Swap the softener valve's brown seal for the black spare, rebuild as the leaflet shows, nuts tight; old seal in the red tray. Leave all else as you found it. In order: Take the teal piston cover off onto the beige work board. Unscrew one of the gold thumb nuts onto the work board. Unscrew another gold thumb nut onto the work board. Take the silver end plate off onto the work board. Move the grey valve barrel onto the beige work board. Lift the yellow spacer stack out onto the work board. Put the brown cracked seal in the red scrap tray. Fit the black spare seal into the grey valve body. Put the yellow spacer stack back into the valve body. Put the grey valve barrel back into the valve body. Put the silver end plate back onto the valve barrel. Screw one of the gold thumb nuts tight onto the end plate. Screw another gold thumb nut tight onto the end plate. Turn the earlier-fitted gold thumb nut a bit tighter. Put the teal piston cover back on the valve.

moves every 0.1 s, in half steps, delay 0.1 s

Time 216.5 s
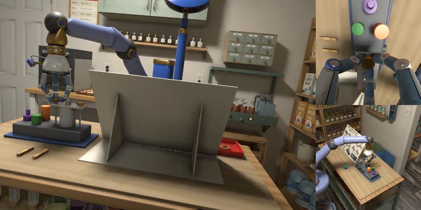C511 R414541440502600500553499585020t500482646i517509646m486511647e461490505

R502492498501480504500t500499500i501500500m499500500
R504484498500458502500t500498500i501500500m499501500
R504484499500428502500t500498500i501500500m499501500
R502492500500400500500t500497500i501500499m498501500
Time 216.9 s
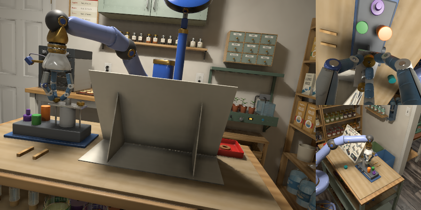C511 R414539440500600500526500597025t500480647i519510647m484512647e461489505

R502498500500386500500m497501500
R500500500500384500500m497500500
R500500502500386500500
R500500500502384500500i500501500m499499499
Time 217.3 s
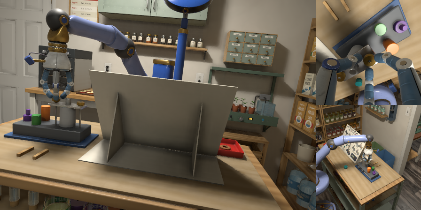C511 R414539440500600500455500589028t500478647i520511646m481513647e459488506

R498500500502384500500
R500500500500384500500
R500500502500386498500
R500500500500384498500
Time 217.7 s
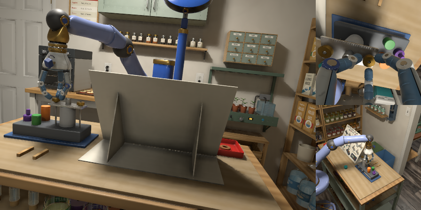C511 R414539440500600500401500516029t500478647i519511646m481512646e457487508

R498500500500384500500
R500498500500386500500
R500498500502384500500
R500500500502384500500
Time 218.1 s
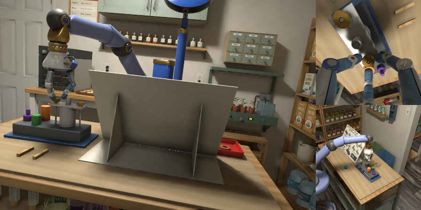C511 R414539440500600500416500445029t500478647i519511646m481512646e455487510

R500502500500386500500
R500500502500384498500
R500500500502384500500
R500500500502386500500
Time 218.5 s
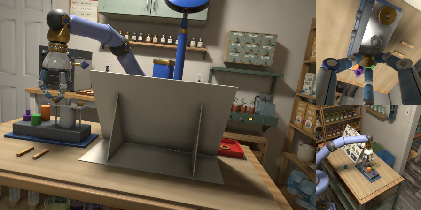C511 R414539440500600500486500401029t500478647i519511646m481512646e453487511

R500500500500386500500
R498500500500386500500
R500500500500386500500
R500500500502384500500
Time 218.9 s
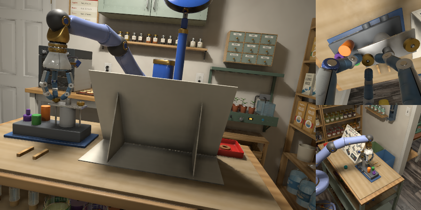C511 R414539440500600500564500423029t500478647i519511646m481512646e450487512

R500498502502384500500
R500500500500384500500
R500502500500386498500
R500506500500390500500
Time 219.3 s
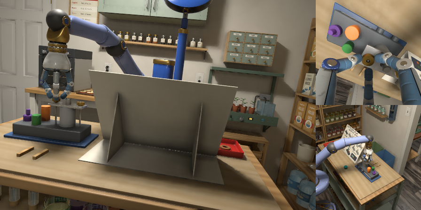C511 R414539440500600500600500498029t500478647i519511646m481512646e448487513

R500510500500414500500
R500510502500442500500
R500508500500468500500
hold
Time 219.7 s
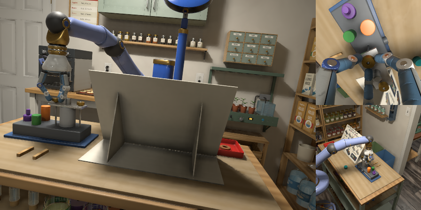C511 R414541440500600500586500551029t500478647i519511646m481512646e445488514

R500500500
hold
Rt500503500i498499500m501499500
Rt500505500i496498500m503498500
Rt500505500
Rt500499500i501500500m503498501
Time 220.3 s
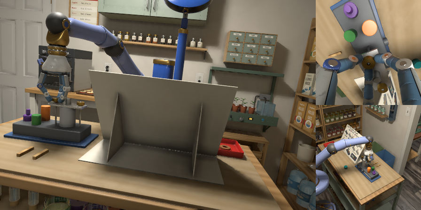C511 R414541440500600500585500553026t500480647i518511647m482511646e445488515

Rt500499499m503498500
Rm504497500
Rt500502499i499499499m501499499
Rt500506499i494497498m504497498
R500500500500506500500
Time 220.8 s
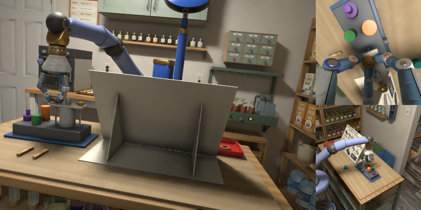C511 R414541440500600500585500553023t500480647i519511646m485509647e445488515

R500500500500536500500t500505498i494497498m505497497
R500500500500570500500t500505498i494496498m507496497
R498500500500596500500t500506497i492496497m507495496
R498498500500610500500t500507497i491496496m508494496
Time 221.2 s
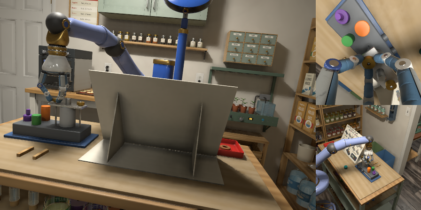C511 R414541440500600500598500521022t500481647i518510646m486509646e446487514

R498498500500614500500t500508496i490496495m509493495
R498500502500614500500i489495495m510493495
R498500502500618500500
R498498502500616500500t500508497
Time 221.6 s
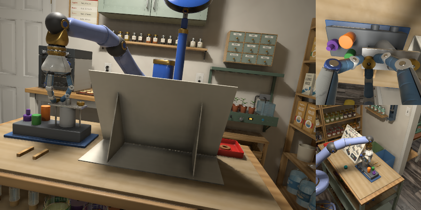C511 R414541440500600500581500442021t500481646i518510646m486509646e448487513

R498498502500616500500m510492494
R498500502500616502500t500506498i490498496m508492495
R498502500500616502500t500506498i487502496m509489494
R498502500500618502500t500507497
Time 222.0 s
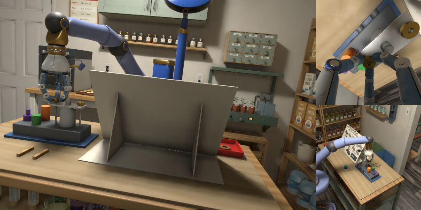C511 R413541440500600500510500400021t500482646i519507646m486510647e451487512

R498500502500616502500
R498500502500616502500
R498500502500616502500
R498500502498618500500
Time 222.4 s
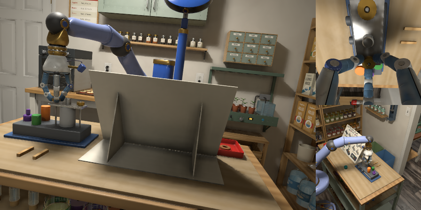C511 R414541441500600500432500426021t500482646i518508646m485509647e454486511

R498500502498616500500
R499500504500616500500
R498500502500616502500
R499500504500616502500i488500496
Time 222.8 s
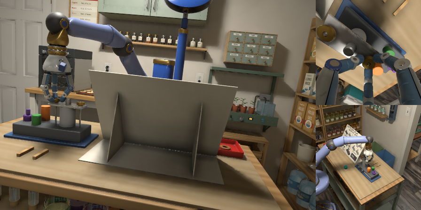C511 R414541440500600500401500513021t500482646i517508646m484509647e457487509

R499500504500616500500
R499500504500616500500
R499500504500618500500
R500500502500616500500
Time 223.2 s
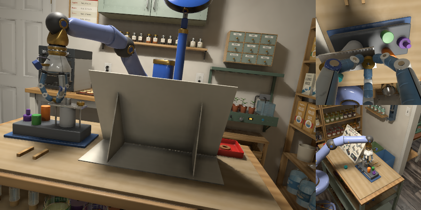C511 R414541440500600500435500576021t500481646i517508646m484508647e459487508

R500500502500616500500
R500500502502616500500
R500500502502618500500
R500500502500610502500
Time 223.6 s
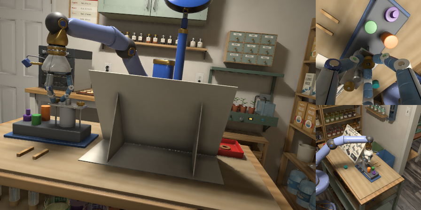C511 R413541440501600500514500599021t500481646i516509646m483508647e461488506

R500500502500570502500
hold
Ri490501496m510490493
hold
